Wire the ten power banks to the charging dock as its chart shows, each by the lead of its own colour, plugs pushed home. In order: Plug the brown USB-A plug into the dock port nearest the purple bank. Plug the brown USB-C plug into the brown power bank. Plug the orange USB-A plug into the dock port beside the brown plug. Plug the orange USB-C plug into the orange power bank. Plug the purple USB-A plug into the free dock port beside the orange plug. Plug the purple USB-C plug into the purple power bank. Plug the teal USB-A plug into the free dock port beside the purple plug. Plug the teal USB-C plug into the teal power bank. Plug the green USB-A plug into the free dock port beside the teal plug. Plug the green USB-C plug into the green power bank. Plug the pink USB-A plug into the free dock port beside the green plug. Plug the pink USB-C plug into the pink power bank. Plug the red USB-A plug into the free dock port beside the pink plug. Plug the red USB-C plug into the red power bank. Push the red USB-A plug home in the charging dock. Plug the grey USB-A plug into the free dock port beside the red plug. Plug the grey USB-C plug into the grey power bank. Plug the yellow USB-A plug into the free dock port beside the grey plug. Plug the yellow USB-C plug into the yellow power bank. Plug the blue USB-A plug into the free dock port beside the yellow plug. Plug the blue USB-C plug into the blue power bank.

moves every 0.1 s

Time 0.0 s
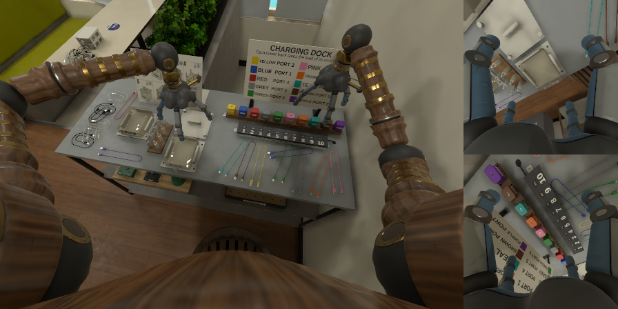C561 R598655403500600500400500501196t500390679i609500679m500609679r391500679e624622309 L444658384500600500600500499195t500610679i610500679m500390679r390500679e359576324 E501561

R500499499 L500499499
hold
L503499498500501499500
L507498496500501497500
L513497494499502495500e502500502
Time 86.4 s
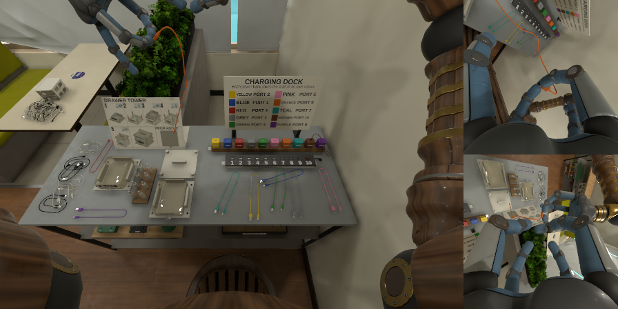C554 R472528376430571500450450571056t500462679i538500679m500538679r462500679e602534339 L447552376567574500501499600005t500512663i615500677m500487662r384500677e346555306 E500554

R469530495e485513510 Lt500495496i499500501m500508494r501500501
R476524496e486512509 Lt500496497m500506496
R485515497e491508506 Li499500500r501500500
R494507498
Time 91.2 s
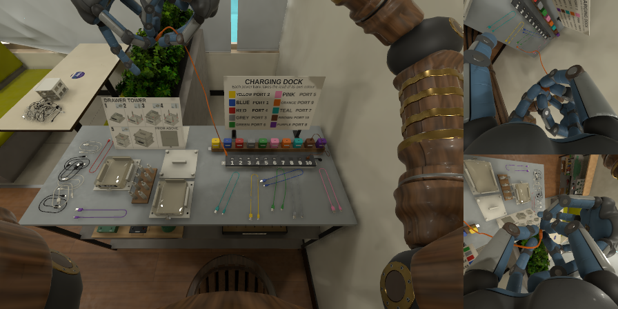C554 R453547376427568501456451575022t500482679i524500679m500523679r477500679e595543345 L448552376567574500501500600005t500512663i615500677m500487662r385500677e346555306 E500554

R501499498t500506500i495500500m500494500r506500500
R501499498t500506500i495500500m500494500r506500500
Rt500501499i494500500m500494500r506500500
Ri494500500m500493500r506500500 Li501500500m499507495r499500500
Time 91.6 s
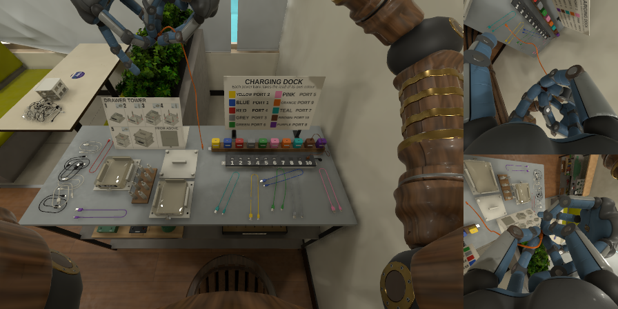C554 R453547376427568501456451575013t500486680i519500679m500518680r483500679e595543345 L448552376567574500501500600005t500513663i615500677m500488662r385500677e346555306 E500554

Ri494500500m500493499r506500500 Lt500494496m499508494
Rt500500499i494500499m500498498r501500499 Lt500496497m500506496
Rt500505498i495500497m500494496r506501496 Lt500495496m500507495
Rt500507497i493500495m500492495r508501495 Lt500494495m499509494
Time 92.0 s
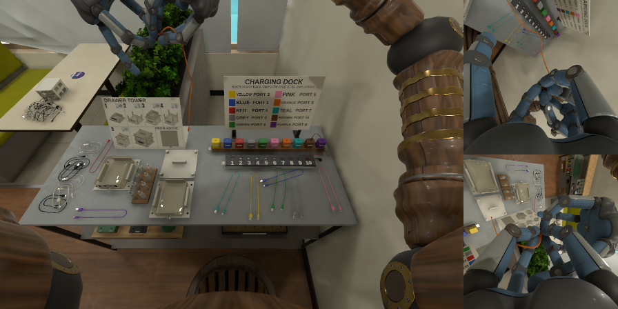C554 R453547376427568501456451575011t500485679i516500680m500515679r484499680e595543345 L448552376567574500501500600005t500512663i616500677m500488662r384500677e346555306 E500554

Rt500505498i496500497m500494498r507501497 Lt500496497i499500500m499506496r501500500
Rm500494497
Rr506501497
Ri495499497
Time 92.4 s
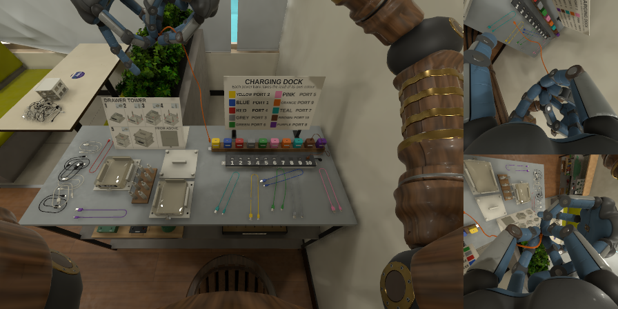C554 R453547376427568501456451575010t500485679i516500679m500515679r485499680e595543345 L448552376567574500501500600005t500513663i615500677m500488662r385500677e346555306 E500554

Lm500505497
L501499498t500499499m500502499
L499500498t500501500m500499500
L493501499
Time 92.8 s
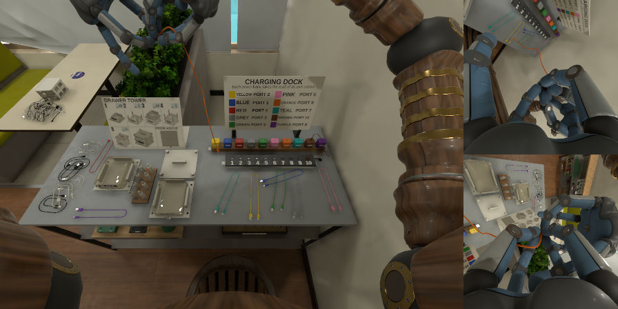C554 R453547376427568501456451575010t500485679i516500679m500515679r485499679e595543345 L447552376567574500501500600006t500513663i615500677m500488662r385500677e346555306 E500554

L487501500t500502500m500497500
Rm499495498 L481496505t500505500i509500496m500495500r491500496e498499497
L477491510t500510500i517500491m500489501r484500491
L480489512t500514500i517500491m500485501r478500488
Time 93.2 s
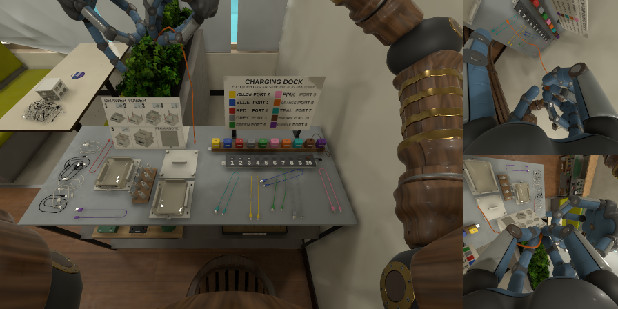C554 R453547376427568501456451575010t500485679i516500679m500515680r485499679e595543345 L438550379568574500501499600021t500520663i626500672m500480662r375500672e345555304 E500554

L486490511t500512500i516500490r480500487
L493493507i514500490r485500489
Li512500490
Li509500493r492500493
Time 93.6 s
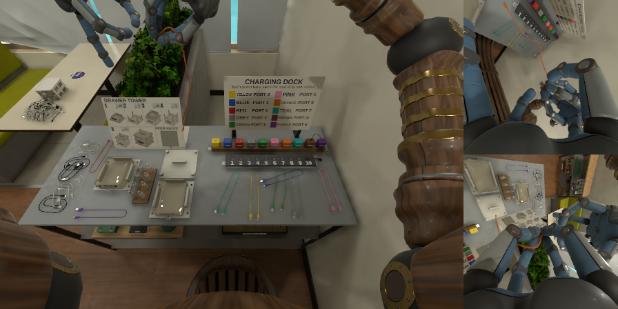C554 R453547376427568501456451575010t500485679i516500679m500515680r485499679e595543345 L435548382567574500501500600040t500530663i641500662m500471663r361500663e346554306 E500554

Lr492500493
Lr495500496
Lr497500497
Lr499500499
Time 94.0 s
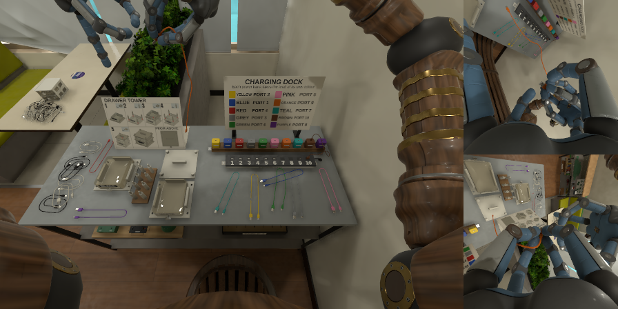C554 R453547376427568501456451575010t500485679i516500679m500515680r485499679e595543345 L435548382567574500501499600040t500530663i646500658m500470663r355500658e346554306 E500554

hold
hold
hold
hold
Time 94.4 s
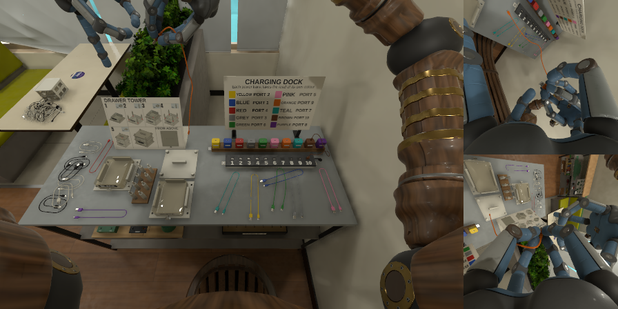C554 R453547376427568501456451575010t500485679i516500679m500515680r485499679e595543345 L435548382567574500501500600040t500530663i646500658m500470663r354500657e346554306 E500554

Ri495498497m498495497r507502496
hold
hold
hold
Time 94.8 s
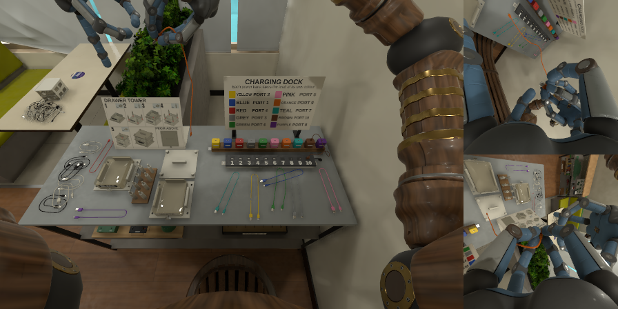C554 R453547376427568501456451575010t500485679i516500679m500515679r485500679e595543345 L435548382567574500501500600040t500530663i646500658m500470663r354500657e346554306 E500554

hold
hold
hold
hold
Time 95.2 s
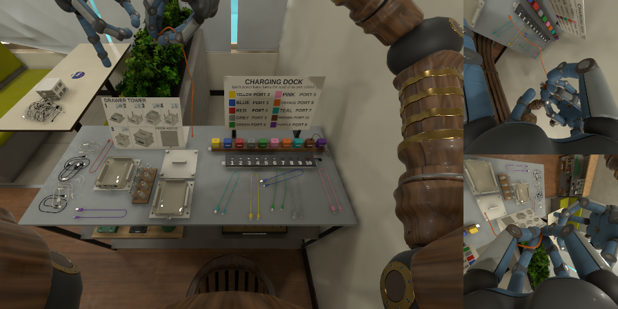C554 R453547376427568501456451575010t500485679i516500679m500515679r485500679e595543345 L435548382567574500501500600040t500530663i646500658m500470663r354500657e346554306 E500554

hold
hold
hold
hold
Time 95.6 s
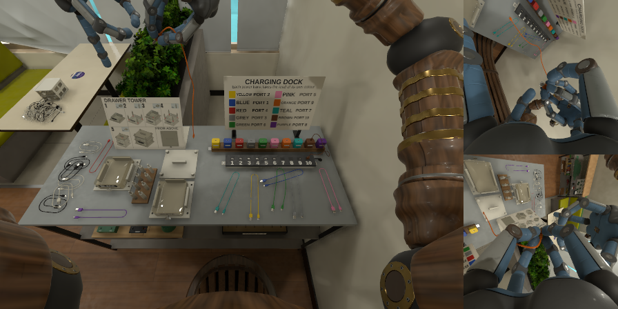C554 R453547376427568501456451575010t500485679i516500679m500515679r485500679e595543345 L435548382567574500501500600040t500530663i646500658m500470663r354500657e346554306 E500554

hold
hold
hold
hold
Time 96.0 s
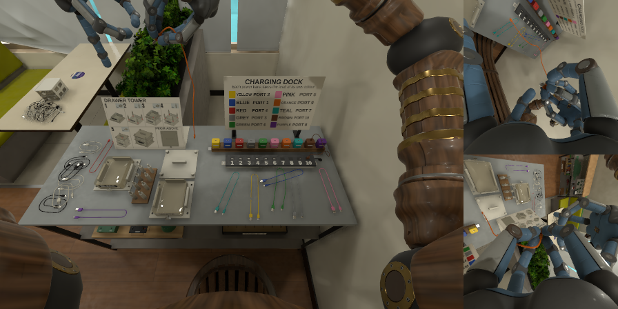C554 R453547376427568501456451575010t500485679i516500679m500515679r485500679e595543345 L435548382567574500501500600040t500530663i646500658m500470663r354500657e346554306 E500554

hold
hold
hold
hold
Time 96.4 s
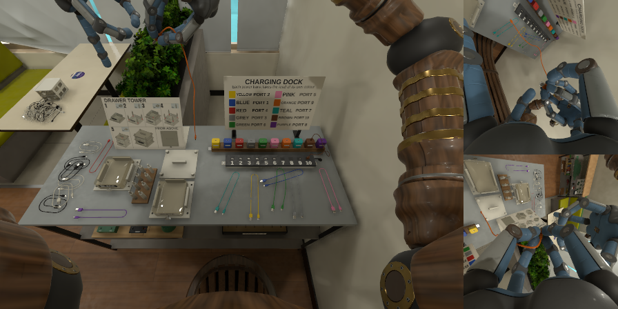C554 R453547376427568501456451575010t500485679i516500679m500515679r485500679e595543345 L435548382567574500501500600040t500530663i646500658m500470663r354500657e346554306 E500554

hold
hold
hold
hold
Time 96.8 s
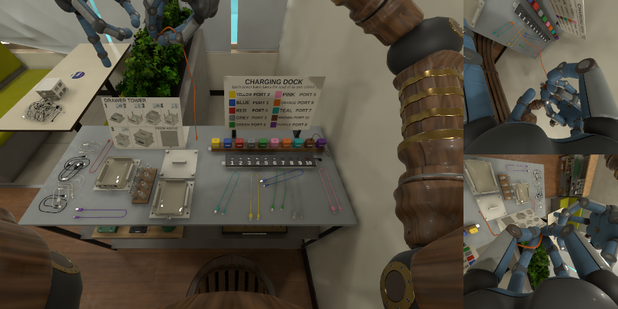C554 R453547376427568501456451575010t500485679i516500679m500515679r485500679e595543345 L435548382567574500501500600040t500530663i646500658m500470663r354500657e346554306 E500554

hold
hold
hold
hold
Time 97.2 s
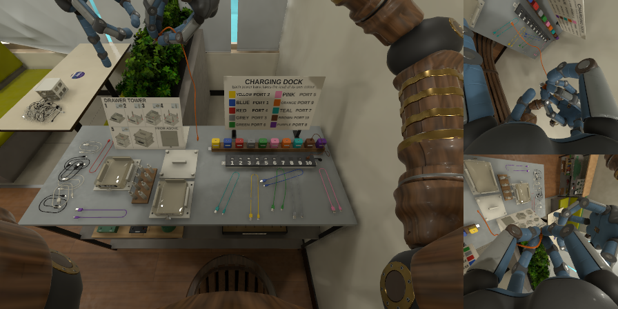C554 R453547376427568501456451575010t500485679i516500679m500515679r485500679e595543345 L435548382567574500501500600040t500530663i646500658m500470663r354500657e346554306 E500554

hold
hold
L502500498
L502507499497497499500e499503499
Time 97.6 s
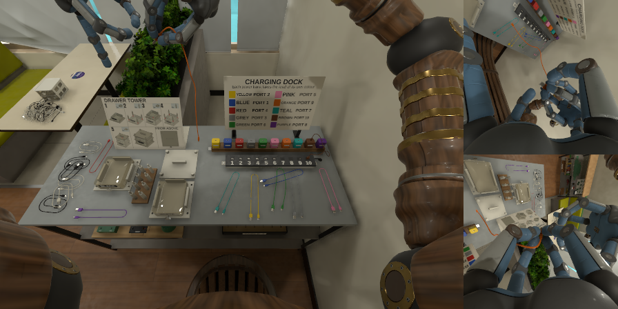C554 R453547376427568501456451575010t500485679i516500679m500515679r485500679e595543345 L435549382567574500500500600040t500530663i646500658m500470663r354500657e346554306 E500554

L502516500493492497500
L503529501488487495500
R502499499499502499500 L504540502483482493500e493531492
R503497500499508497500t500504498i495499498r508502496 L504549503479479492500r504503504e491532486
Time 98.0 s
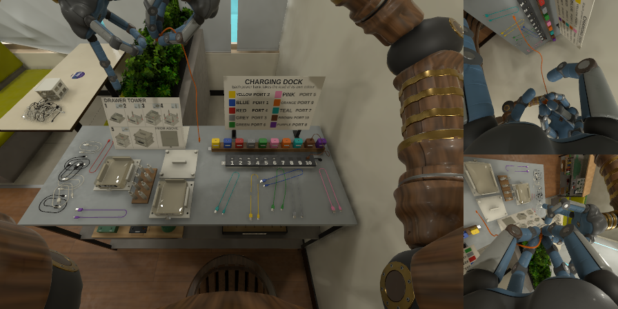C554 R454547376427569502457453577010t500485679i516500679m500515679r485499679e595543345 L436563383574567501480522596040t500530663i646500658m500470663r351500655e343563301 E500554

R506497502500514494500t500505498i494499498m499494498 L505549502478479492500r505501505e492532485
R509498502499520492500t500504498i495499498 L505548500478479492500r502500502e494532486
R510498503498525491500t500504498i494498497m499494497 L505548500477479491500e495535484
R510498505498527491500m499493496r509502495e492463490 L505547500477480490500e497535485
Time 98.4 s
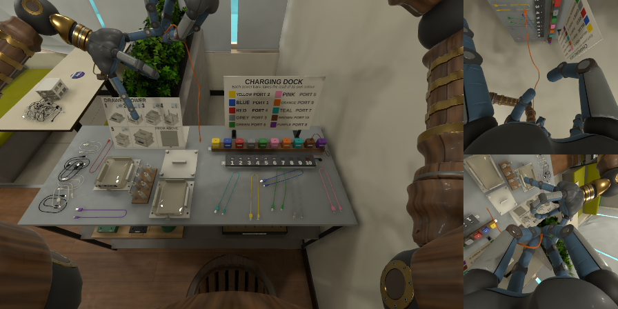C554 R457547379440577521479459589010t500486679i516500679m500515680r484500679e596527340 L438584385582557504458556572040t500530663i646500658m500470663r354500658e339578294 E500554

R510499506499528492500e484484500 L504546501477481490500e498534484
R510499507500528493500e478500508 L503546501477481490500e499533484
R509499508502529495500t500505497m498494497e476500508 L503545501476482489500e501533484
R509500507503529496500e474498507 L504543500476483489500e502532485
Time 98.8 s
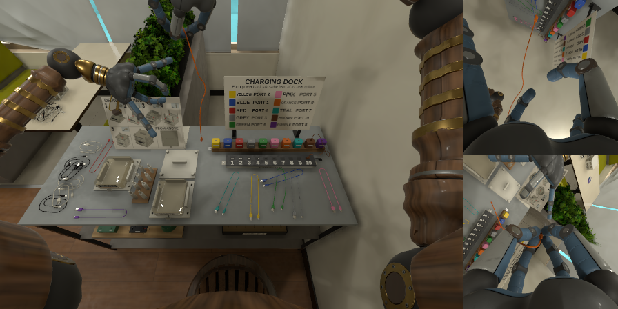C554 R462547384461581543515459590010t500486679i516500679m500515679r485500679e589523341 L439604386589545509455583533040t500530663i646500658m500470663r354500658e338592285 E500554

R510499505504529496500e471499508 L505541498476484489500e503530485
R510499504505529497500e470498507 L504539497476486488500e505529486
R509499505506529498500 L503538497475487487500e507530487
R508500506508527499500 L503538497475488487500e508529488
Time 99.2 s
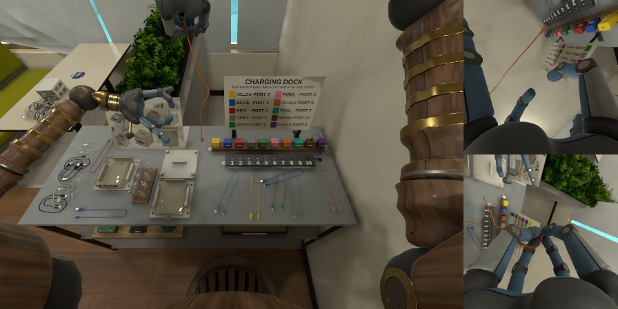C554 R466547388486578561550452573010t500486679i516500679m500515679r485500679e578520342 L441621386594531514470595490040t500530663i646500658m500470663r354500658e340606278 E500554

R508500505508525500500 L503536496474489487500e509528489
R507500503506519500500 L503534496474490486500e510526490
R505500502504512499500 L504532495474492486500e511525492
R504500501502506499500 L503530495474494486500
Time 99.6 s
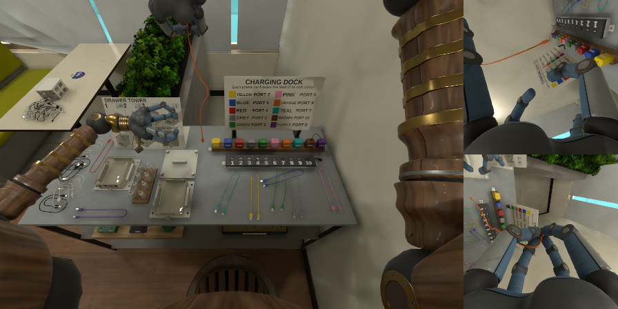C554 R469547390502573568565447554010t500486679i516500679m500515679r485500679e571514341 L442636385597516517494586450040t500530663i646500658m500470663r354500658e344617272 E500554

Rt500503499m499495498r507502497 L503528494474496485500e519534495
L503525494474499485500e525539495
Ri495498497 L503522492474501485500e527537497
Rt500504498 L502519492473503486500e528533500
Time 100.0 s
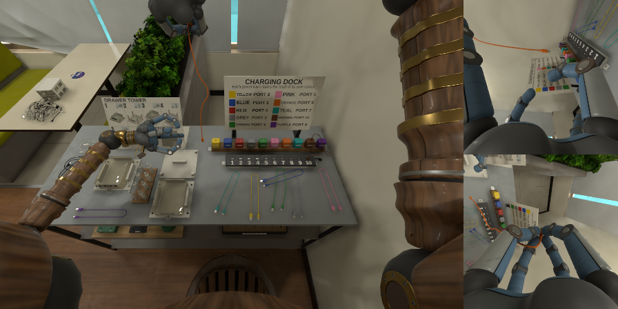C554 R469547390503573568565447554010t500486679i516500679m500515680r485500680e570514341 L442646382599500515512558419040t500530663i646500658m500470663r354500658e353633269 E500554

L501517491473505486500e528530503
L501514490474508486500e530528506
L502510490475510487500e532526509
L506508490476511488500e528519512
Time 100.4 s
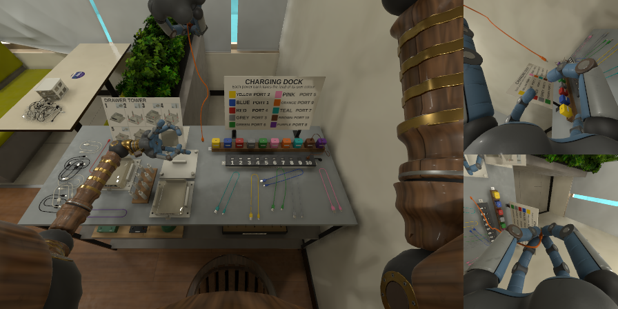C554 R469547390503573568565447554010t500486679i516500679m500515680r485500680e570514341 L442651378599486508511523403040t500530663i646500658m500470663r354500658e366646269 E500554

L511506491480511490500e523514513
L520505493487508494500e523514511
L528505496493504497500e519512508
L525503498
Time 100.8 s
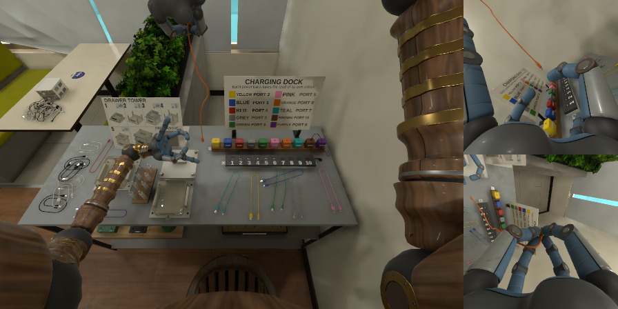C554 R469547390503573568565447554010t500486679i516500679m500515680r485500680e570514341 L450654376597476501501500400040t500530663i646500658m500470663r354500658e375652272 E500554

L518502498500501500500
L509500498
hold
L501499499
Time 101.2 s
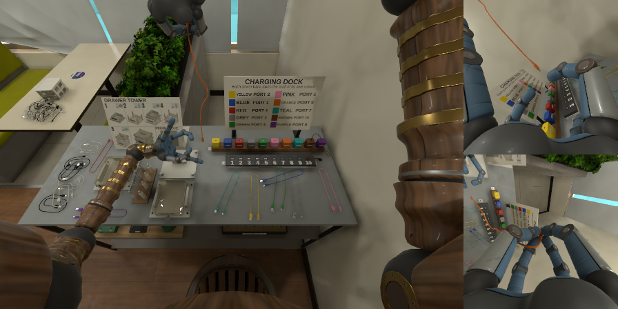C554 R469547390503573568565447554010t500486679i516500679m500515680r485500680e570514341 L454655375597476500500500400040t500530663i646500658m500470663r354500658e377653273 E500554

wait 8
L501499499
hold
hold
L509495499500502502500t500496500m500503500
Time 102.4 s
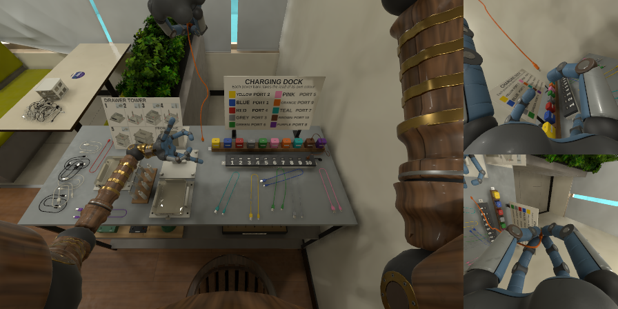C554 R469547390503573568565447554010t500486679i516500679m500515680r485500680e570514341 L454655376597476500500500400040t500530663i646500658m500470663r354500658e377653273 E500554

Ri495499498 L518492499500504504500t500494500m500505500
L526490499501505505500m500505500e496490517
L528491499501504504500t500495500m500505500e498491517
L524493498500503503500t500495500m500505500e502496511
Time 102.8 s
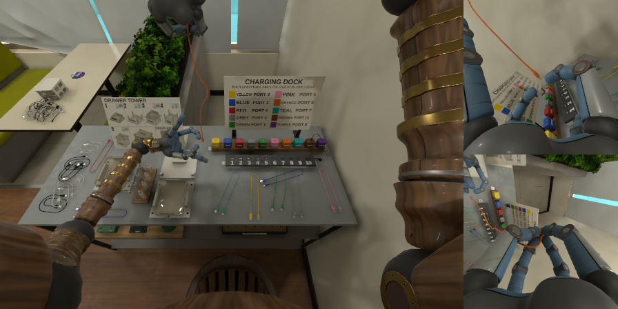C554 R469547390503573568565447554010t500486679i516500679m500515680r485500680e570514341 L464652375598482493493501400029t500524663i646500658m500475663r354500658e376650278 E500554

L516496497500501501500t500495500m500505500e503500505
L508497497t500495500m500506500
Lt500495500m500506500
Lt500494500m500506500
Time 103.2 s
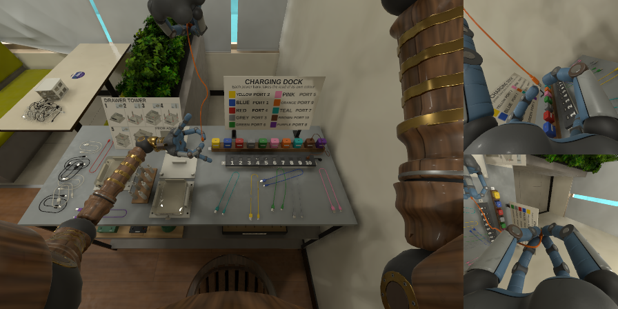C554 R469547390503573568565447554010t500486679i516500679m500515680r485500680e569514341 L468651375598483492492501400016t500518663i646500658m500482664r354500658e376650279 E500554

Lt500494499m500506499
Lt500494499m500506499
Lt500495500m500506500
Lt500495500m500505500
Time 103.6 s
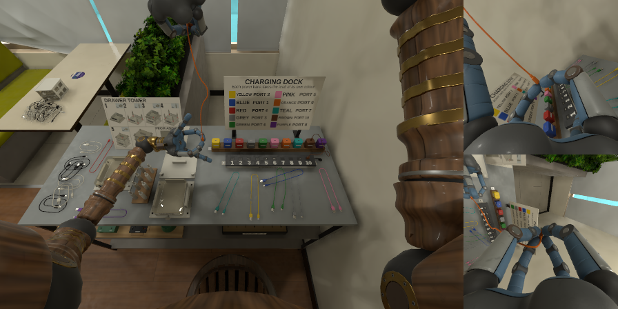C554 R469547390503573568565447554010t500486679i516500679m500515680r485500680e570514341 L468651375598483492492501400002t500510663i646500658m500489663r354500658e376650279 E500554

Lt500496500m500505500
L501499499t500498498m500504496
Lt500494493i496500503m500512489r503500503
Lt500489489i493500506m500518483r507500506
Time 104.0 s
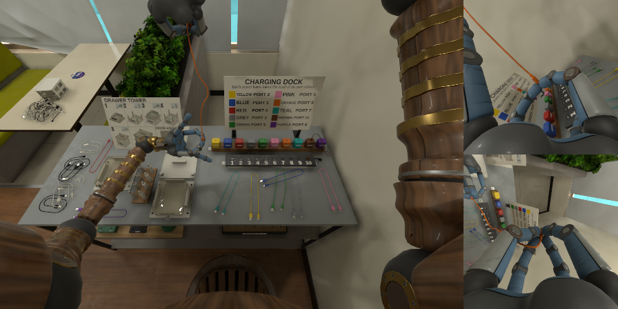C554 R469547390503573568565447554010t500486679i516500679m500515680r485500680e570514341 L468651375598483492492501400000t500509663i646500658m500490664r354500658e376650279 E500554

Lt500488489i492500507m500519483r509500508
Li492500506m500519484r508500507
Li492500506r508500506
Li492500506r508500505
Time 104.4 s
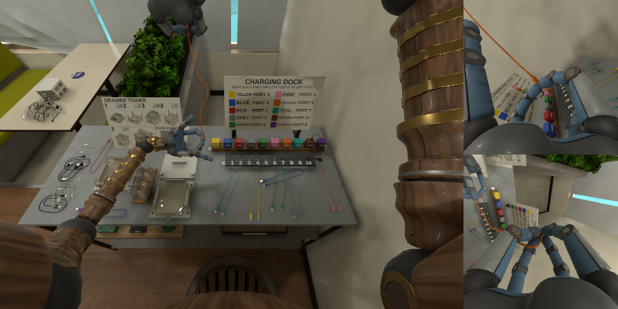C554 R469547390503573568565447554010t500486679i516500679m500515680r485500680e570514341 L468651375598483492492501400000t500509663i635500667m500490663r365500667e376650279 E500554

Li492500505r506500504 B501506504
Li493500505r507500504 B502518513
Li497500502r508500505 B503530521
Li497500502 B503539528
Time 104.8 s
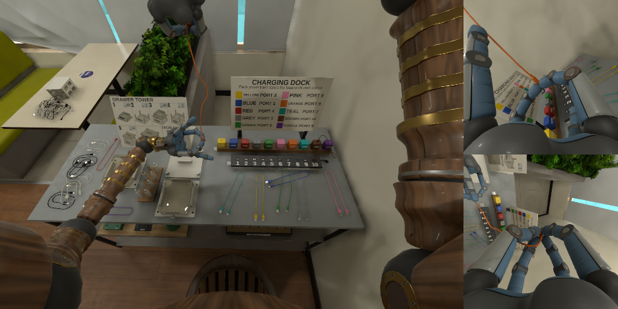C554 R468547390502573568566448554010t500486679i516500679m500515680r485500680e566514341 L466650375598483492492501400000t500509663i628500672m500490663r374500672e373650279 E500554

Li501500499r505500503 B504546533
B504550536
B504548535
B504543531
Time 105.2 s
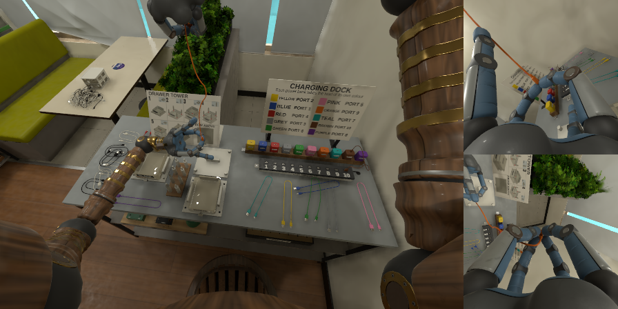C554 R469547390503573568565447554010t500486679i516500679m500515680r485500680e566514342 L468651375598482492492501400000t500509663i624500674m500490663r378500675e374650277 E500554

B503535526
B502525519
B501513510
hold
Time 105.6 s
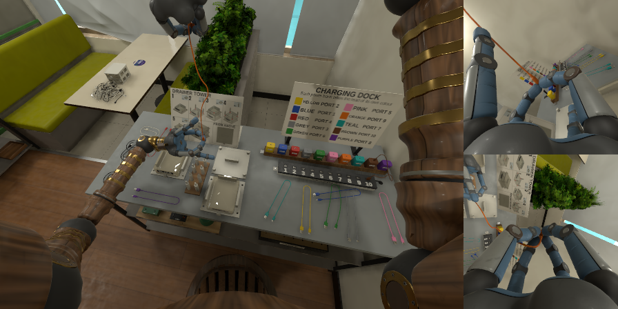C554 R470547390503573568565447554010t500486679i516500679m500515680r485500680e573514341 L469651375598483492492501400000t500509663i624500674m500490663r378500675e379650279 E500554

R505499499500500501500
hold
hold
hold
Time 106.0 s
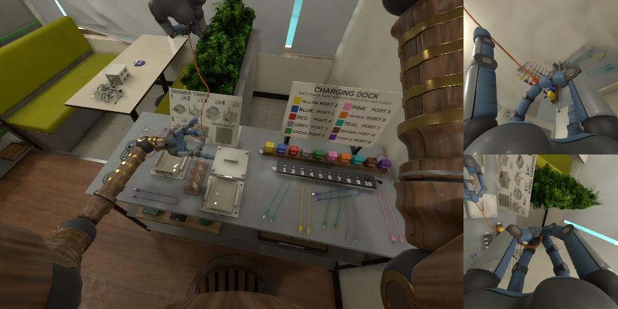C554 R469547390503573568566447554010t500486679i516500679m500515680r485500680e569514341 L468650375598483492492501400000t500509663i624500674m500490663r378500675e375650279 E500554

hold
hold
hold
hold
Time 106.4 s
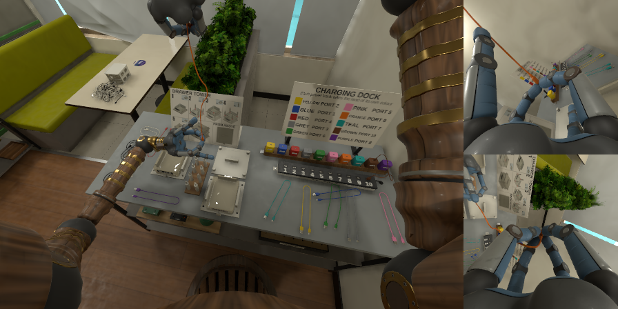C554 R469547390503573568566447554010t500486679i516500679m500515680r485500680e570514341 L468651375598483492492501400000t500509663i624500674m500490663r378500675e377650279 E500554

hold
hold
R501500498
R508505497499500500500
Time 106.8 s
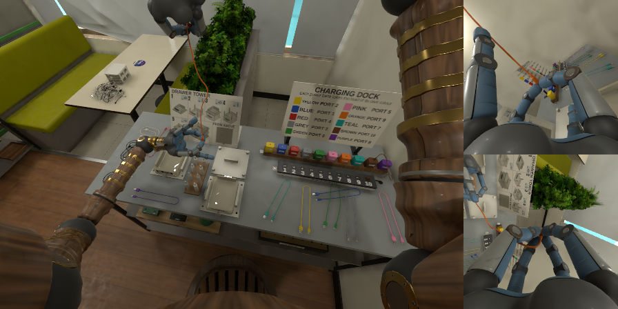C554 R469547390503573568566447554010t500486679i516500679m500515680r485500680e569514341 L468651375598483492492501400000t500509663i624500674m500490663r378500675e376650279 E500554

R519511496498501500500 L502499499
R535520495497501501500e532514501 L509499498
R548529494495501501500e545519499 L517499496
R555534493494501501500e550523497 L529499493500500501500
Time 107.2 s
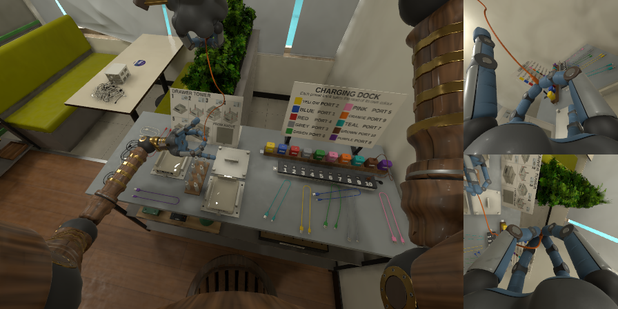C554 R482556388503576565566450556010t500486679i516500679m500515680r485500680e584519341 L471651375598483492492501400000t500509663i624500674m500490663r378500675e378651279 E500554

R556534492493501501500i494498497m498494497r508502496e551527495 L538498492500500502500
R554535491493502501500m498493496r508502495e550528492 L542499490
R553536491493502501500i493498496r509502495e550529488 L543499490500500501500
R554536492493502501500e550530484 L544499490500500502500
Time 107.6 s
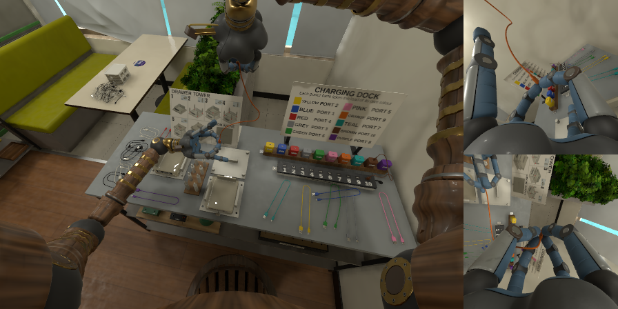C554 R505572385502582558568457559010t500486679i516500679m500515679r485500679e606531337 L488650371599485492492500400000t500509663i624500674m500490663r378500675e381654279 E500554

R555535492493502501500i494498497m498495497r508502496e548531481 L545499490
R554535492493501500500i495498498m498495498r507502497e547532478 L545499491500500501500
R554536492493501500500e547530473 L544498491500500502500
R554536492493502501500i494498497r508502496e544531470 L544499490
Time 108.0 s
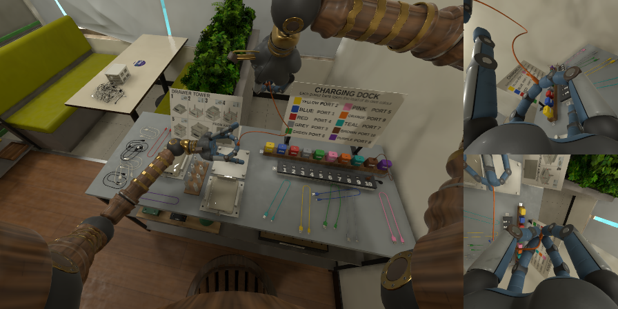C554 R529588382502587549570463561010t500486679i516500679m500515680r485500680e628544326 L507650368599487491491500400000t500509663i624500674m500490663r378500675e387655282 E500554

R554535492493502501500t500503498i495498497r507501496e541530467 L544499490500499501500
R553535492493502500500e539529465 L544499490500499502500
R553535492494502500500e535528463 L544499490
R553535492494502500500i494498497m498494497r508502496e531528462 L543499491501500501500
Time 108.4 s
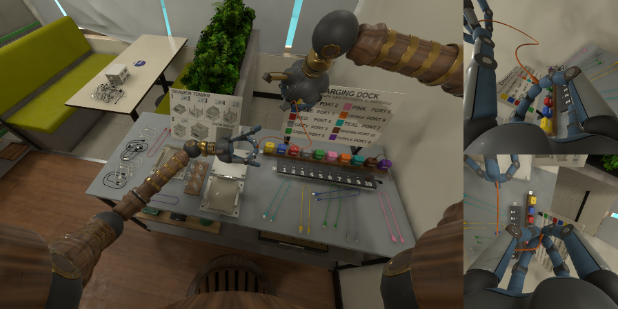C554 R552604379502591541572470563010t500485679i516500679m500515680r485499679e645557310 L527650364599490491491500400000t500509663i624500674m500490663r378500675e393657287 E500554

R552535492494501500500t500504498e528526461 L543499491501500501500
R552535492493501500500r509502495e526525460 L543499491500499502500
R552535492493502500500e521524462 L543499491500499502500
R552534492494502500500e518522462 L542498491
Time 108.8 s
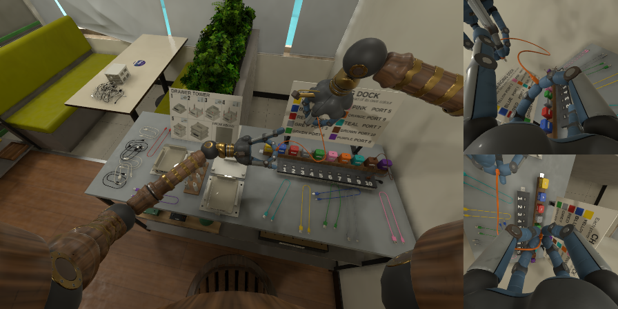C554 R576620376502595531573477564010t500485679i516500679m500515680r485499679e657568291 L546650361599492491491500400000t500509663i624500674m500490663r378500675e401656294 E500554

R552534492494502500500e515518464 L542498491500500501500
R552536492494502500500e513518465 L543500490500499502500
R552535493494502500500e509515470 L542499491500499502500
R552534492494502500500e507515472 L542499491
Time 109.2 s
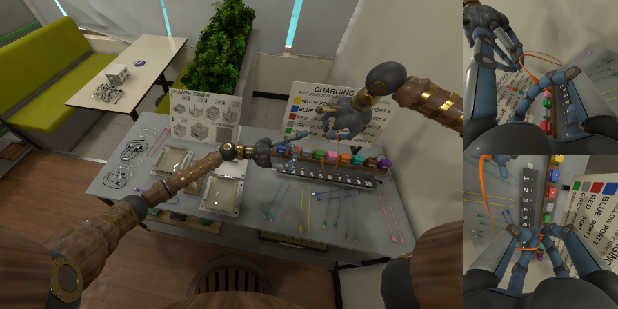C554 R596635373502597523575483564010t500485679i516500679m500515680r485499679e662576275 L563650357599494490490500400000t500509663i624500674m500490663r378500675e411655302 E500554

R552534492494502500500e505514476 L542499491500499501500
R552535492494502500500e503512481 L543499491500499502500
R552535492494502499500e502512484 L543498491
R552535493494501499500e501512487 L542498491500499501500
